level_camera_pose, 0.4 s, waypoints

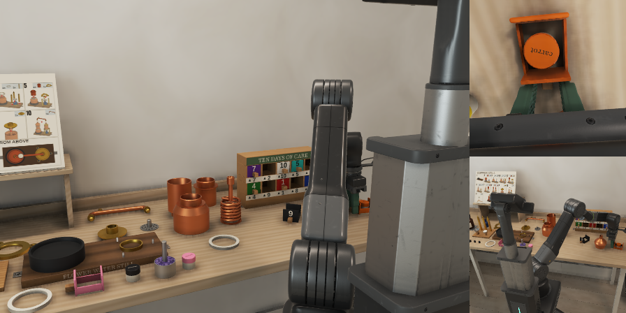R 395 490 1317, 9 100 2, 22 0 -98, 28. Base. Camera 506, 0 23 97, 100 0 0
R599622579509600502522500402028 B500500500

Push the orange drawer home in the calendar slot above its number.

R599620579509600502524500403000 B500501500
